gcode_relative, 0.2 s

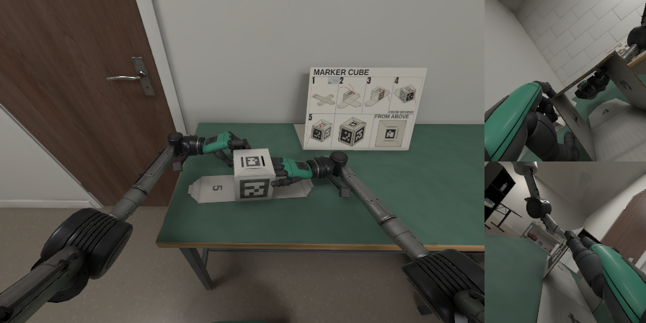R 503 -83 818, -11 72 -69, -11 68 73, 18, tips 56 104 74, 28 143 98, 4 130 119, -15 126 113, -36 116 93. L 586 -6 866, -4 -79 -62, 2 62 -79, 28, tips 17 -18 106, 16 -77 107, 6 -44 75, -10 -40 67, -21 -39 60. Base. Head 0 34. Camera 163 0 1258, 72 0 -69, 0 -100 0

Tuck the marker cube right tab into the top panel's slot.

T1 G91 G1 X0.0 Y0.0 Z0.0 A0.0 B0.0 C0.0 S16.7
T1 M100 (index) -3.1 0.4 -1.4
T2 G91 G1 X0.0 Y0.0 Z0.0 A0.0 B0.0 C0.0 S27.6
